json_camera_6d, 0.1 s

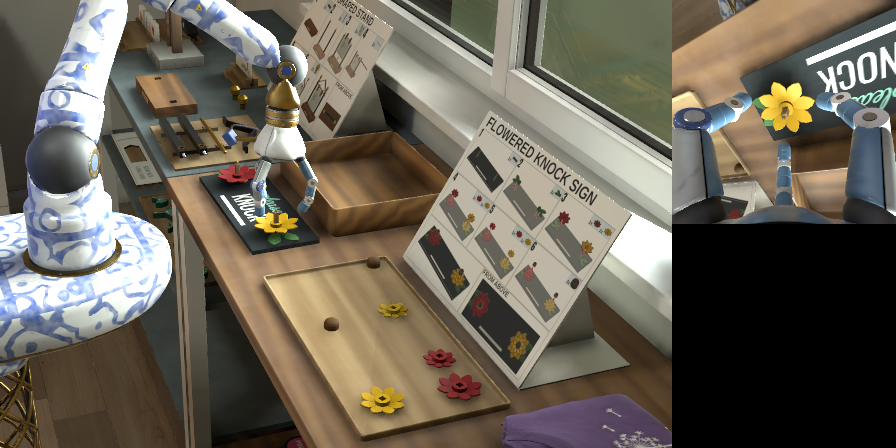R -111 -38 1968, -10 94 33, 49 -24 84, 82, tips 0 -49 147, 42 24 146, -42 25 147. Base. Camera 930, 2 -89 -46
{"arm": {"position": [-0.111, -0.038, 1.968], "rotation": [-0.865, -0.242, 0.439, 0.492, -0.241, 0.837], "gripper": 0.082, "thumb": [0.000, -0.049, 0.147], "index": [0.042, 0.024, 0.146], "middle": [-0.042, 0.025, 0.147]}, "base": [0.000, 0.000, 0.000]}

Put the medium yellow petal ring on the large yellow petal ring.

{"arm": {"position": [-0.106, -0.048, 1.945], "rotation": [-0.866, -0.242, 0.438, 0.491, -0.241, 0.837], "gripper": 0.082, "thumb": [0.000, -0.049, 0.146], "index": [0.043, 0.025, 0.146], "middle": [-0.042, 0.025, 0.146]}, "base": [0.000, 0.000, 0.000]}
